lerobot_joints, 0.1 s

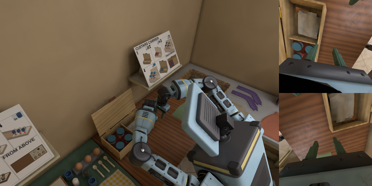R joints 152 16 -110 84 -65 82 152, 556 -67 197, 9 -1 -100, 100 0 9, 49. L joints 140 20 -92 85 103 -91 -25, 557 66 199, 9 -4 -99, -100 0 -9, 48. Torso joints 336. Base. Camera 82 678 1141, 51 -57 -65, -74 -67 0
{"right_j1.pos": 152.1, "right_j2.pos": 16.4, "right_j3.pos": -110.0, "right_j4.pos": 84.1, "right_j5.pos": -65.2, "right_j6.pos": 81.7, "right_j7.pos": 151.5, "right_grip.pos": 44, "left_j1.pos": 140.0, "left_j2.pos": 20.4, "left_j3.pos": -92.0, "left_j4.pos": 85.1, "left_j5.pos": 102.7, "left_j6.pos": -91.1, "left_j7.pos": -25.0, "left_grip.pos": 44, "t1.pos": 335.8, "forward.pos": 0.0, "left.pos": 0.0, "turn_left.pos": 0.0}

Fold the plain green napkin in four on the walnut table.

{"right_j1.pos": 153.0, "right_j2.pos": 20.9, "right_j3.pos": -109.9, "right_j4.pos": 91.1, "right_j5.pos": -64.5, "right_j6.pos": 81.4, "right_j7.pos": 153.7, "right_grip.pos": 44, "left_j1.pos": 140.2, "left_j2.pos": 20.9, "left_j3.pos": -91.9, "left_j4.pos": 89.6, "left_j5.pos": 103.5, "left_j6.pos": -92.6, "left_j7.pos": -20.7, "left_grip.pos": 44, "t1.pos": 335.8, "forward.pos": -0.2, "left.pos": -0.1, "turn_left.pos": 0.0}
